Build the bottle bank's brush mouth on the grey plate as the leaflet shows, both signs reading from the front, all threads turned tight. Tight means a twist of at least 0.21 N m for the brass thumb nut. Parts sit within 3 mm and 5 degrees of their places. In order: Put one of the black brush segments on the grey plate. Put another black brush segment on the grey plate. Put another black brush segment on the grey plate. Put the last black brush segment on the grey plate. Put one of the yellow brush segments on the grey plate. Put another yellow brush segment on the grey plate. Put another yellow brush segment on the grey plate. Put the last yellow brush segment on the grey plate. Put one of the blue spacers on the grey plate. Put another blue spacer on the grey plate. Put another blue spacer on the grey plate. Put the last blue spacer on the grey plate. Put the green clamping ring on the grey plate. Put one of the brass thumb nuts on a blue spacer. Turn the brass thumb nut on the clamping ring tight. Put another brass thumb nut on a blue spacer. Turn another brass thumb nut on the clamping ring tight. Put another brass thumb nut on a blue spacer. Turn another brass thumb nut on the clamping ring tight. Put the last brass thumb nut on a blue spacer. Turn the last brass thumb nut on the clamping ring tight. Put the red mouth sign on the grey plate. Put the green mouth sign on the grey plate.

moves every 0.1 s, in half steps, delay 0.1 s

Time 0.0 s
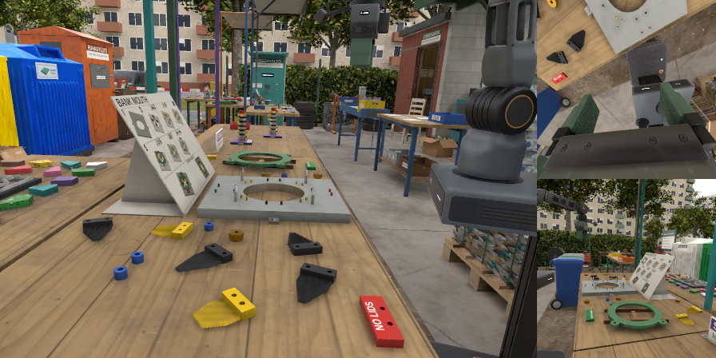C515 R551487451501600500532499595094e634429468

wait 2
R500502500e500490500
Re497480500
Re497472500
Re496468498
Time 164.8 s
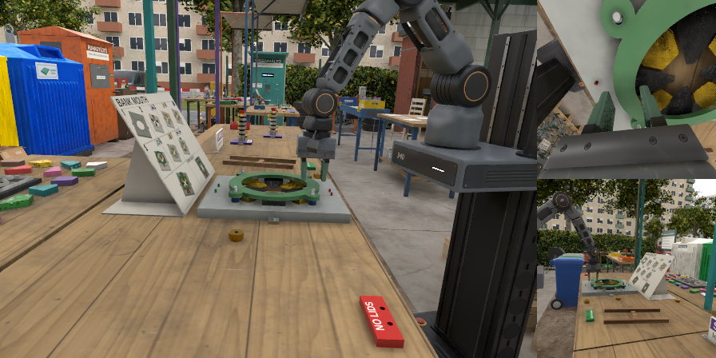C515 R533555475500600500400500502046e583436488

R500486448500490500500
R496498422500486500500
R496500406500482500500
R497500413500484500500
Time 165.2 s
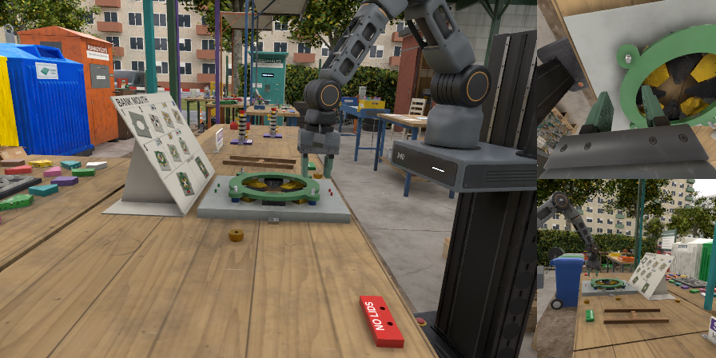C515 R533553457499600501401499490046e584437480

R498502433500488500500
R499500459500492500500
R500500482
hold
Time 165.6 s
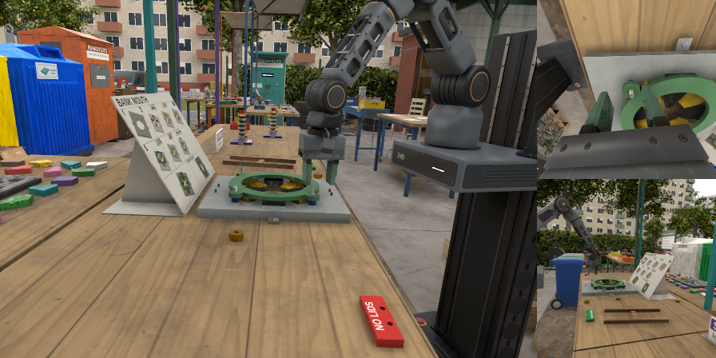C515 R533553449499600501401500485046e584440475

R500500500
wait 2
B501500496
B503500484
B505500467
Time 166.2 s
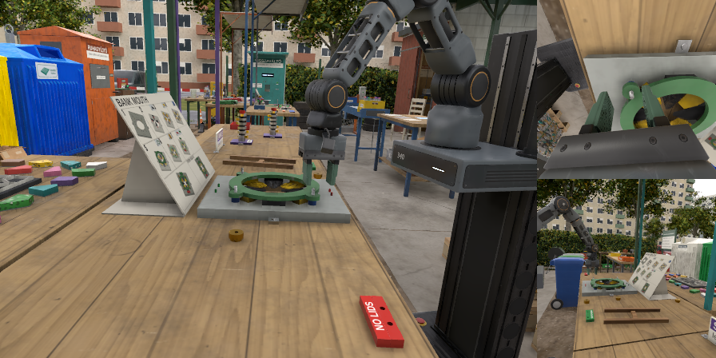C515 R532553450499600501401499486046e583440476

R497500503 B507500451
B509499441
B510499434
R498500501 B511499433
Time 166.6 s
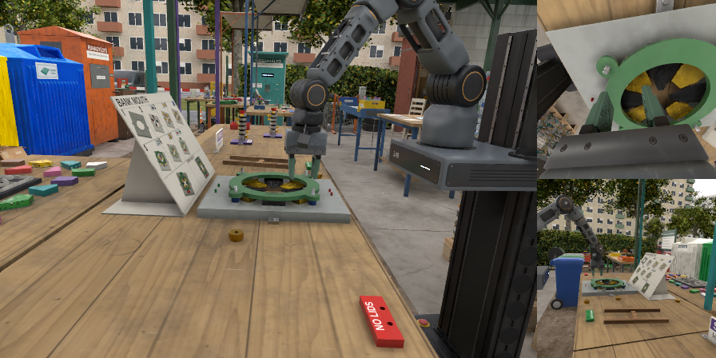C515 R521553468499600501400499502046e575440488

B510499436
B509499443
B507500455
R502500499 B505500470
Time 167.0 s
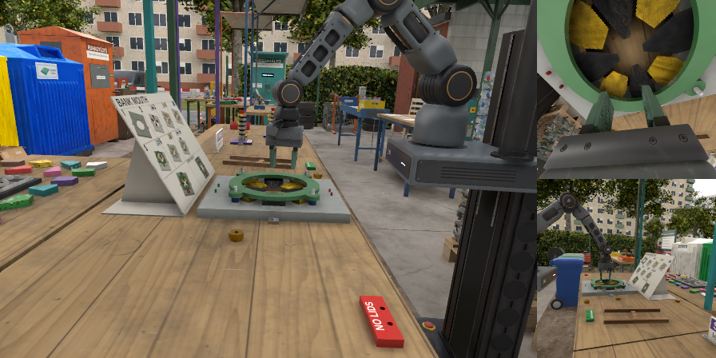C515 R512553493500600501402500520046e569440501

B503500486
R502500496 B505500492
B514500485
R498500501 B525499469
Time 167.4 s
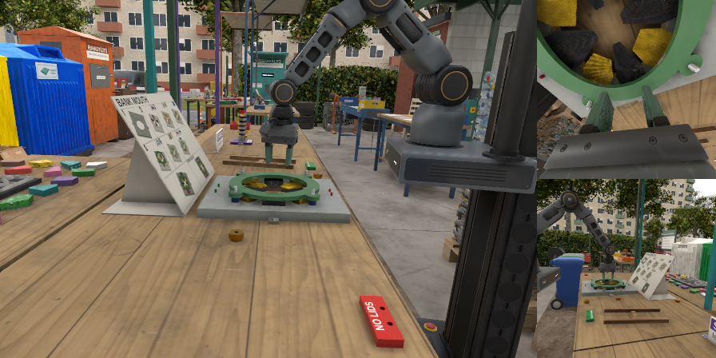C515 R510553498500600501403499525046e566440504

B536498454
R497502505 B545498444
B552497438
B556496431
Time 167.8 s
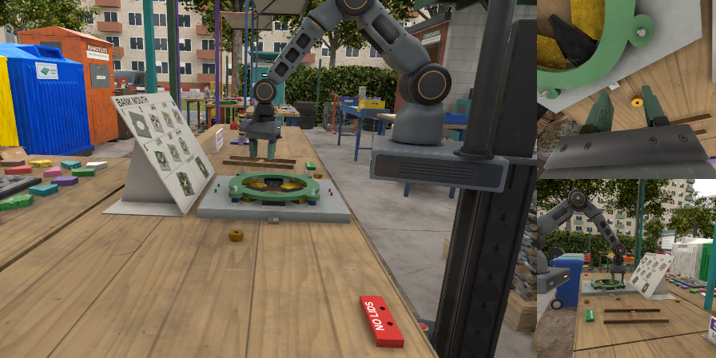C515 R494553523500600501408499539046e548440522

B558496428
B558496431
B555496434
B550497440
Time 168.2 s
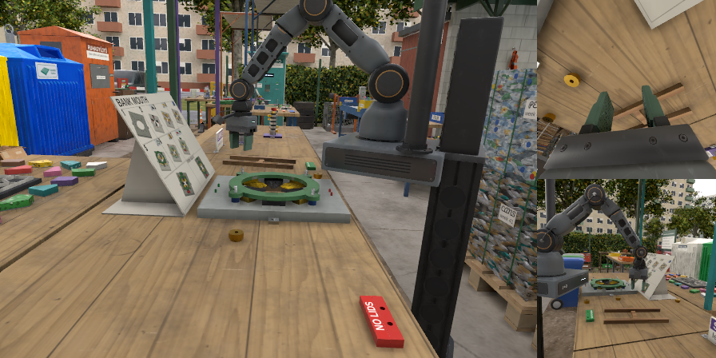C515 R475553567500600501421500561046e530440549

B543498449
R502498499 B534498460
B523499471
R503498497 B511499487
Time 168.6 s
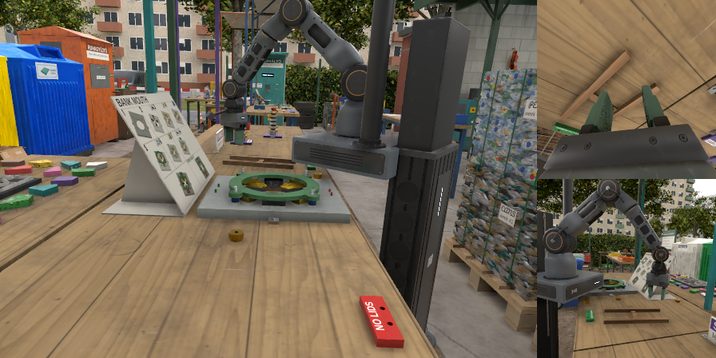C515 R470553593500600501429500571046e522440567

R500498494
hold
hold
hold
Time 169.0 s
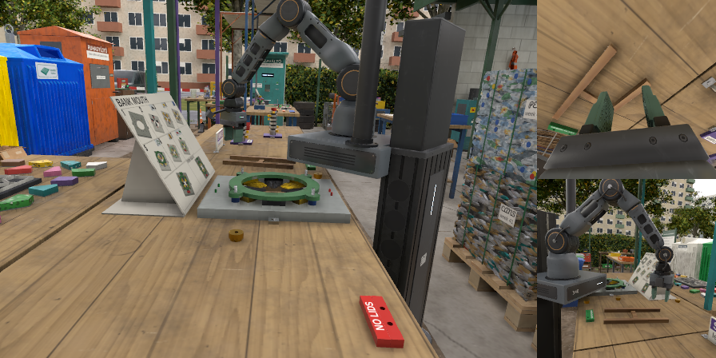C515 R470553592500600501429499571046e521440567

hold
hold
hold
hold
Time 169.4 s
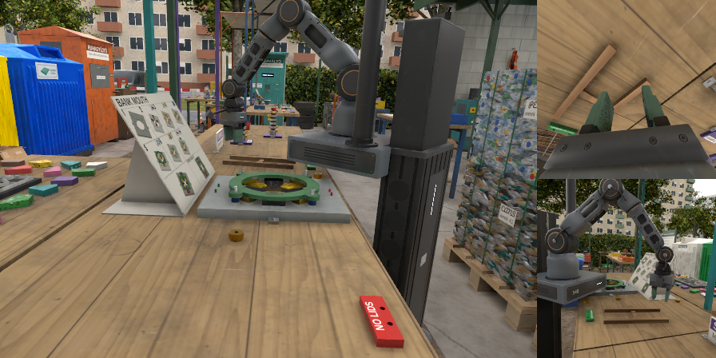C515 R470553593500600501429499571046e522440568

hold
R496500498
R488500492498498501500
R468500478497494503500
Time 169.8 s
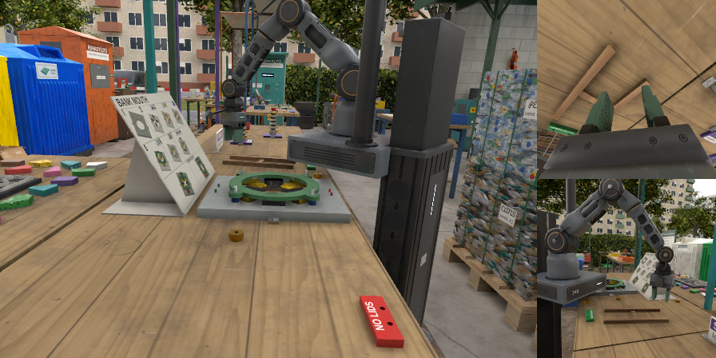C515 R469553592500600501429499571046e521440567

R446500465495488504500
R422500448492480506500
R404500434489474509500
R396498428488466510500
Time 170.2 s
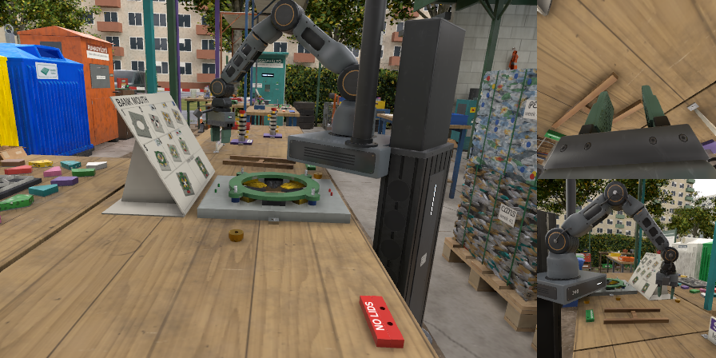C515 R453553581496600495420500560046e514446563

R394498428485462510500
R394498428482464510500
R398502430484468509500
R411510439487474506500
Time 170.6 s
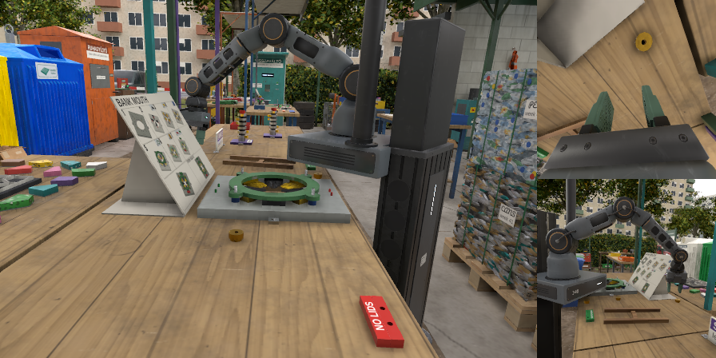C515 R430553565493598482407500536046e504459559

R427522452491482505500
R451538468494490502500
R474546482497496503500
R489538493
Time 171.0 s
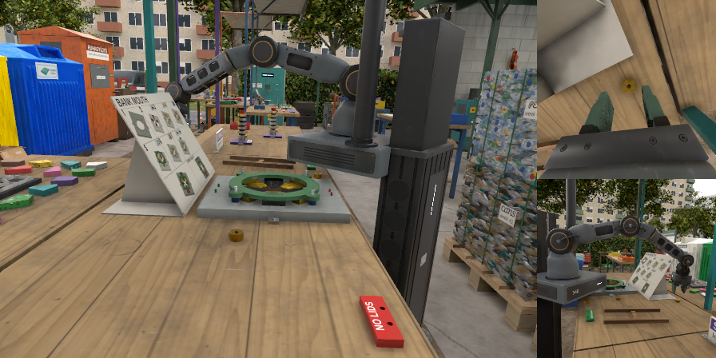C515 R419560557493597476404500527046e498475556

R497520500
R500510503
R501506502
hold
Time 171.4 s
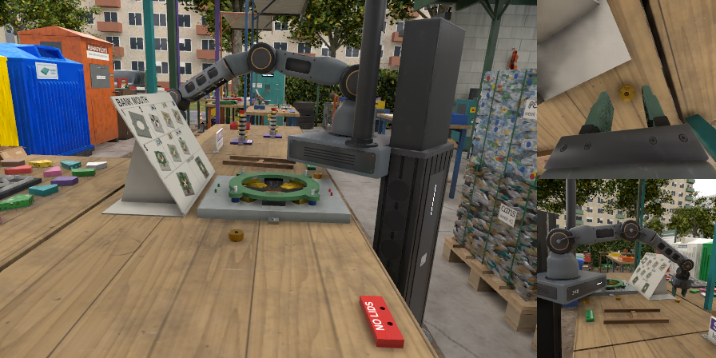C515 R418564557492597476404499528046e497478556

hold
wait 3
R501508502
R501518502
R501528502
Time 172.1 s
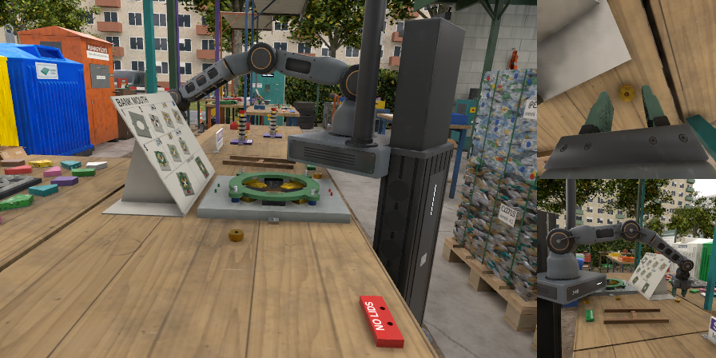C515 R418565557492597476404499528046e497479556

R500530500
R500526500
R500518500
R500510500
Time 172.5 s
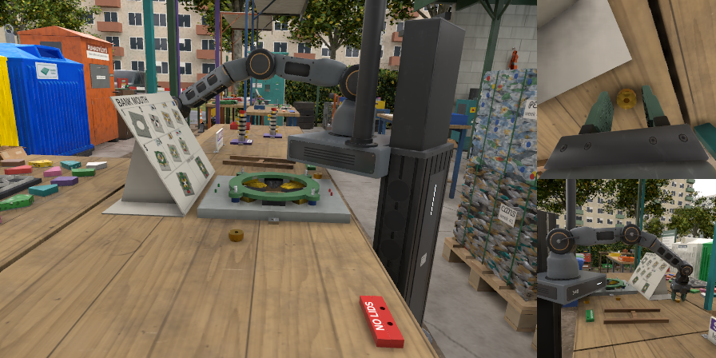C515 R418571557492597476404499528046e496483556

hold
hold
R500498500500500500473
R500500500
hold
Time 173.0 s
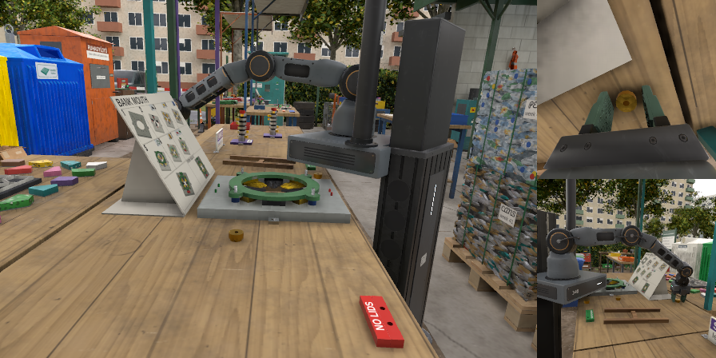C515 R418572557492597476404499528045e496483556

hold
hold
hold
hold
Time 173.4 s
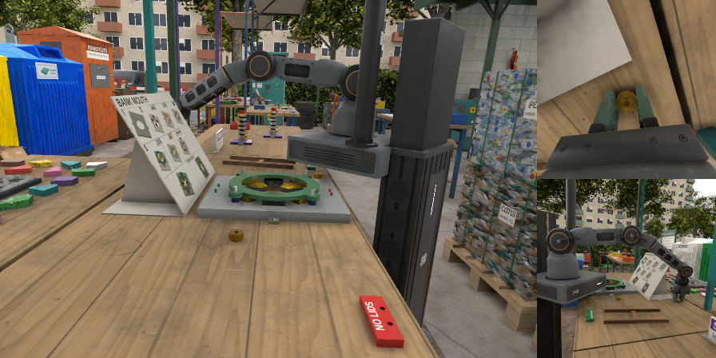C515 R418572557492597476404499528028e496483556

hold
R501488502
R501472502500498500500
R508444506500492500500
R517422514500484500500
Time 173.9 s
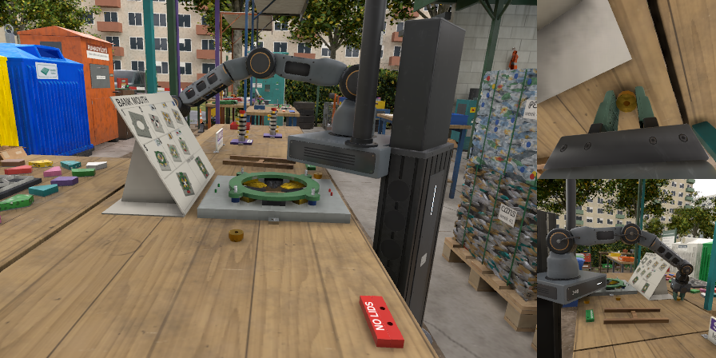C515 R419565558493597476403499525028e497478557

R529418528500468500500
R540432537500456497500
R541460539500454497500
R536484533500460500500
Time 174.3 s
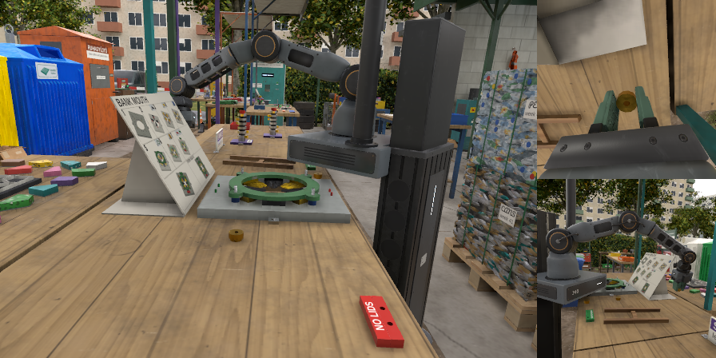C515 R427551565501597475400500496028e501466560

R522498523500476500500
R509500511500488500500
R503500503
hold
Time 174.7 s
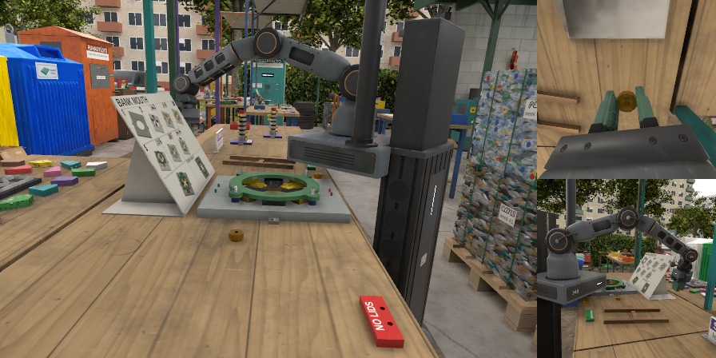C515 R429551568503597475401499484028e502465561

hold
B497500497
B489500486
B477501467
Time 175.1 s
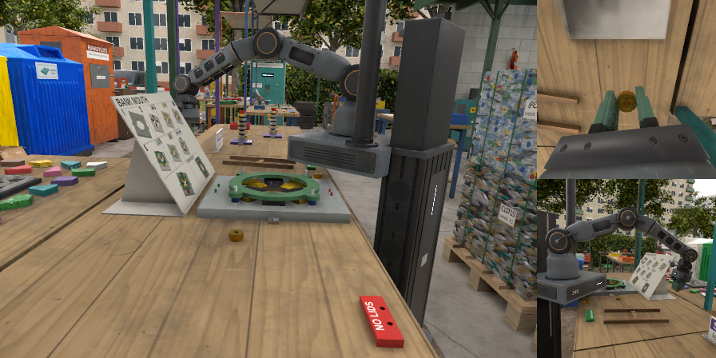C515 R431551567503597475401499484028e504465560

R503498500 B464502445
R504498505 B455504429
B449505421
R501498502 B445506418
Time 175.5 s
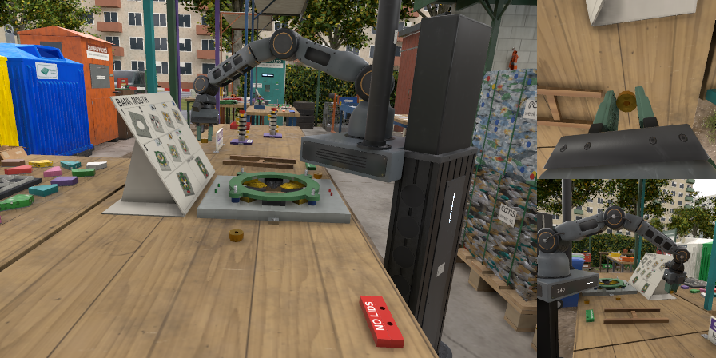C515 R455551580498597475400499503028e522465560

B444506420
B446506426
B452506436
B461505449
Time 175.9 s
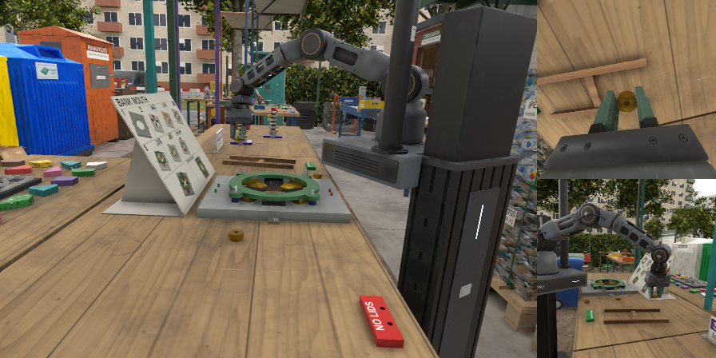C515 R484550590493597476403499524028e546465556

R499502498 B472504465
B484503484
R496500498 B494503499
B498503511
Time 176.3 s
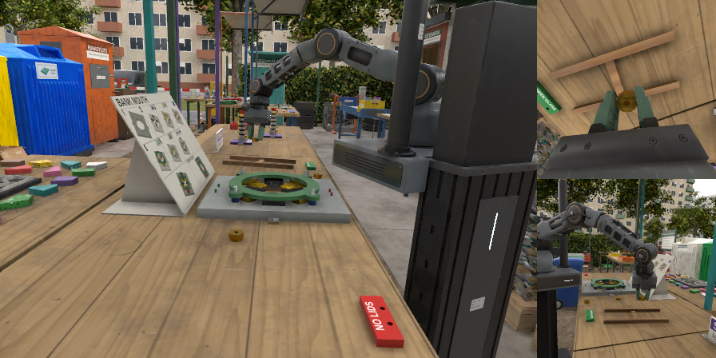C515 R491551590492597476404499529028e553465552

B496503521
B492503531
R499498496 B490503542
R497500497 B488502553
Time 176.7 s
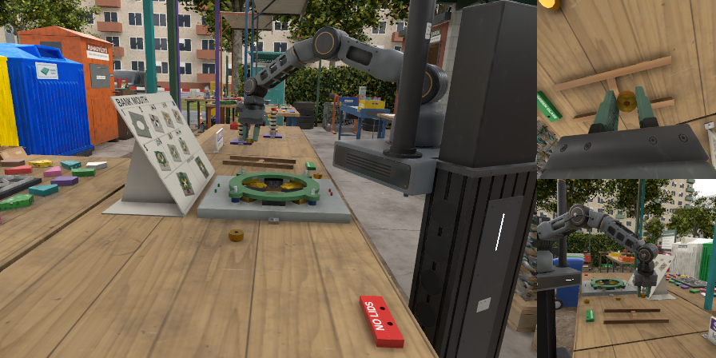C515 R484551577494597476402499521028e549465545

B486502563
B484502571
R500498497 B483501579
B482501586
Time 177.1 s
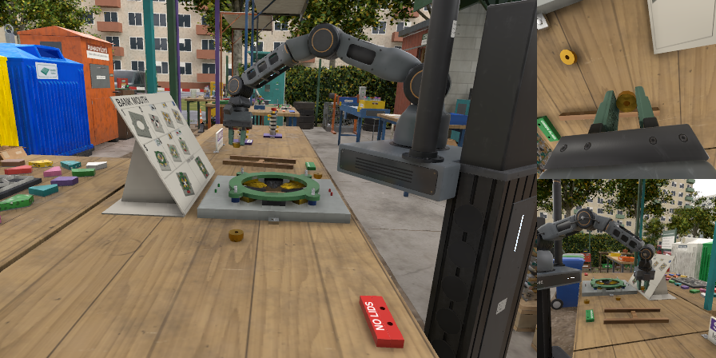C515 R473551546498597475400499504028e544465526

B481501589
B480501591
B480500593
B480500593
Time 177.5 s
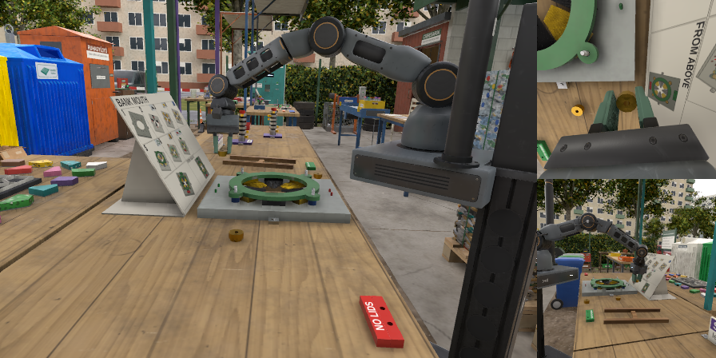C515 R468551499505597475403499477028e541465502

B481500588
B482500582
B483500575
B485500567
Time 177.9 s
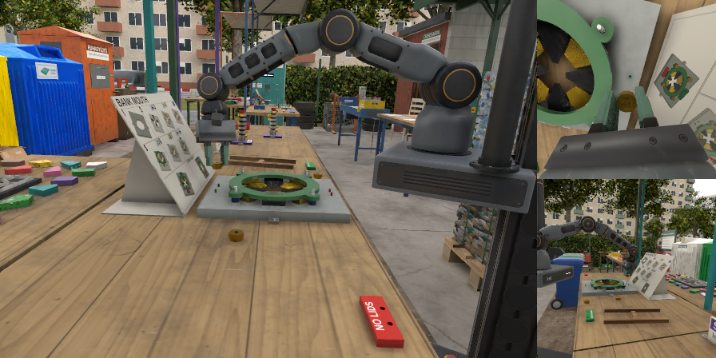C515 R472551466510597477409499459028e544465479

B487500557
R500500503 B489501545
B491501532
R498500504 B494501521
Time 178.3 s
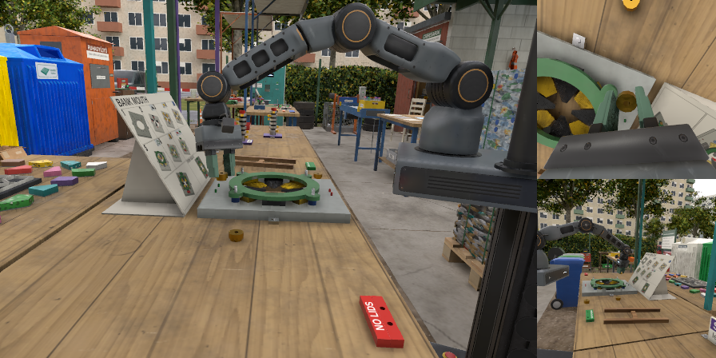C515 R478551444512597478415499448028e547465466

hold
R500500503
hold
hold
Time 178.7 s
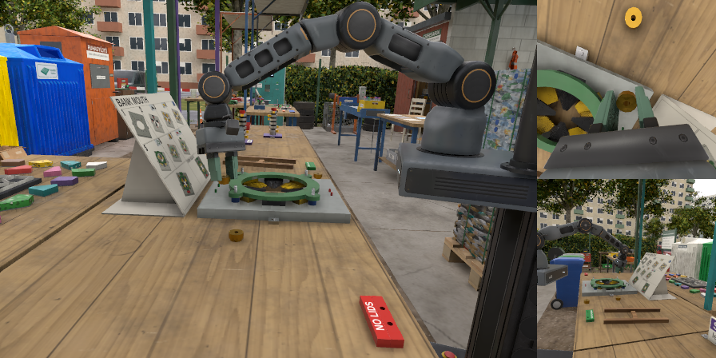C515 R479551441513597479416499446028e548465464

hold
hold
hold
hold
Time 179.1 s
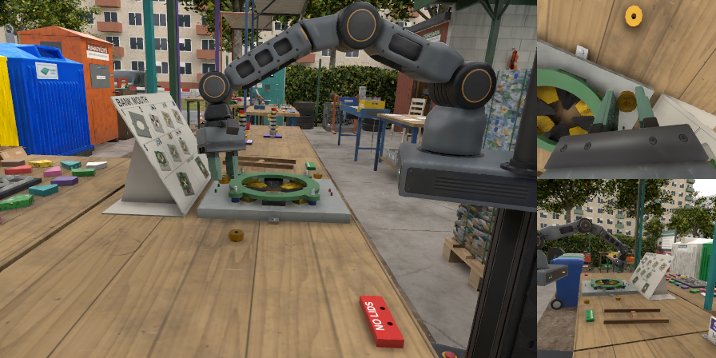C515 R479551442513597479416499446028e548465464

B500500500
R503498503500496500500
R504498507500490500500
R511498522500476500500
R519500534500462500500
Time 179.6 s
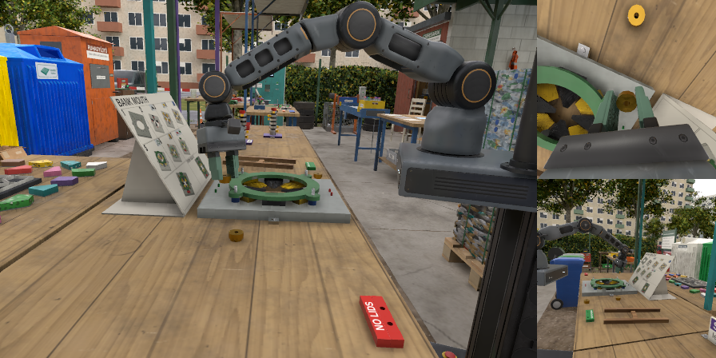C515 R479550443514597479419499441028e548464465

R522500541500452500500
R522502541500450500500
R516506531500464500500
R509508516500480500500
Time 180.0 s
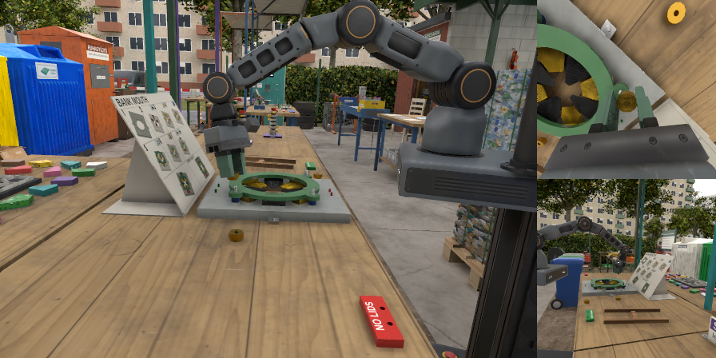C515 R484551452520597485444499417028e549463468

R502508506
hold
hold
hold
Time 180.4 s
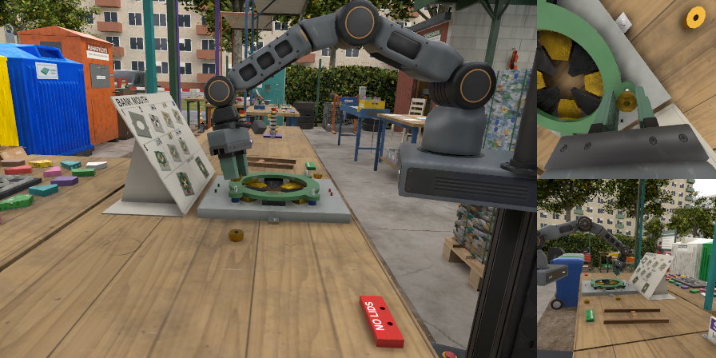C515 R485552453521597486448499414028e548463468

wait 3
R500502500
R500508500
R502510499
R502510499
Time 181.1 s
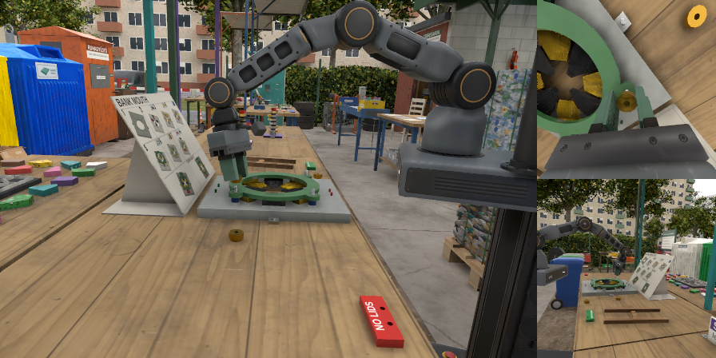C515 R485554453521597486448499415028e548464468

R500510500
R500510500
R501508502
R501508502
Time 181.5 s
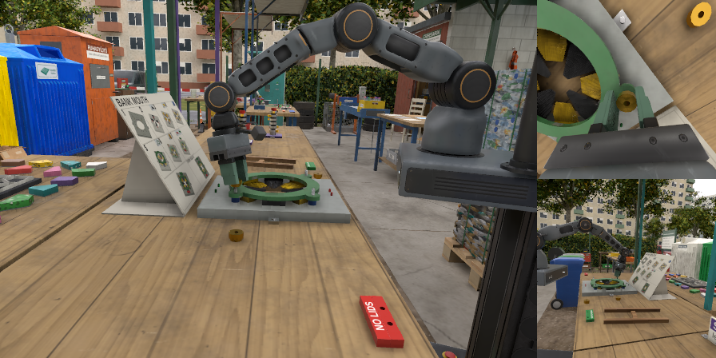C515 R485556453521597486448499415028e548465468

R500508500
R500508500
R500508500
R500508500
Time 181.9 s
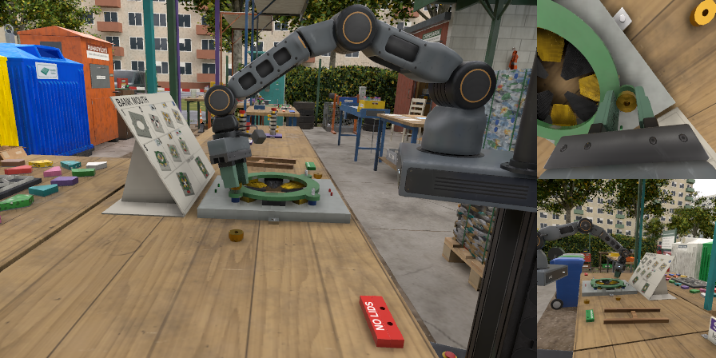C515 R485558453521597486448499415028e547466468

R500506500
R500500500
hold
hold
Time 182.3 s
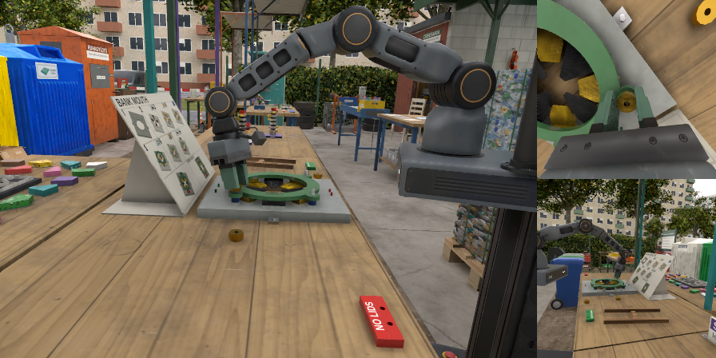C515 R485558453521597486448499415027e547466468

hold
hold
hold
R500500500500500500511
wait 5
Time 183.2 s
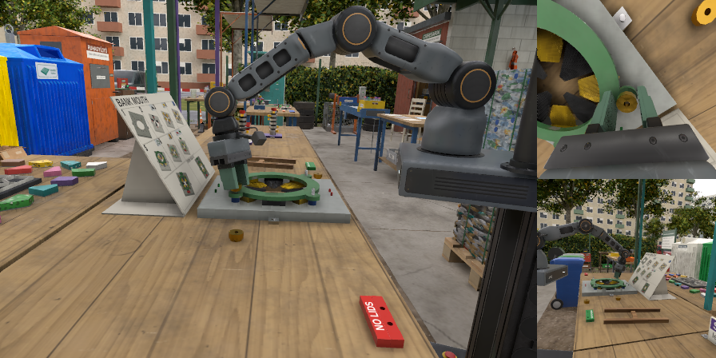C515 R485558453521597486448499415038e547466468

R498500501501498502500
R498500501501492502500
R500500500503484503500
R500500500504480507500
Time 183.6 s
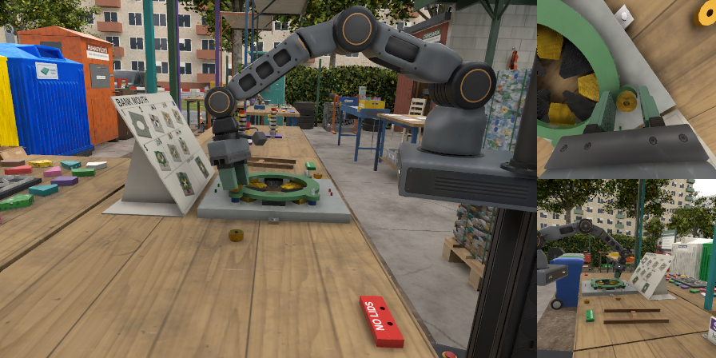C515 R485558453521597489454499411038e547466467

R498500501506480513500
R497502503508480519500
R498502501510480521500
R498502501508482519500
